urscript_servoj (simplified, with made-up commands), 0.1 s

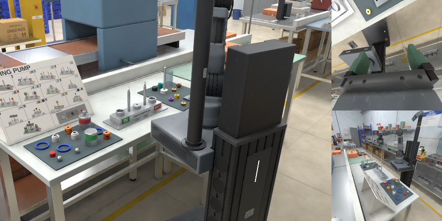R joints 42 0 104 0 76 -42, 334 -251 349, 0 0 -100, 0 -100 0, 94. Torso joints 510. Base. Camera -862 869 730, 74 -53 -43, -57 -82 4
servoj([0.7400, 0.0002, 1.8107, 0.0010, 1.3306, -0.7404])
rq_move(0)
set_torso([0.510])
set_base([0.000, 0.000, 0.0000])

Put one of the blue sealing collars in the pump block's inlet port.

servoj([0.7365, 0.0022, 1.8092, -0.0006, 1.3306, -0.7364])
set_base([0.031, 0.001, 0.1010])
